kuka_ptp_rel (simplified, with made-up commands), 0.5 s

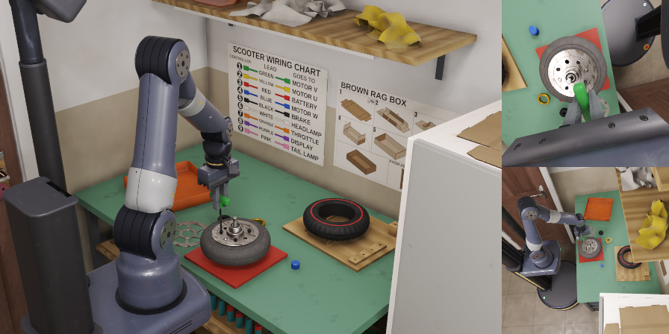R joints -22 24 108 0 48 111, 390 130 181, 1 0 -100, -100 -2 -1, 15. Torso joints 552. Base. Camera -595 -1011 1060, 62 64 -45, 72 -70 -1

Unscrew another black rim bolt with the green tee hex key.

PTP_REL {A1 -0.08, A2 -0.11, A3 0.12, A4 -0.20, A5 0.02, A6 -62.72}
GRIP(0.0)
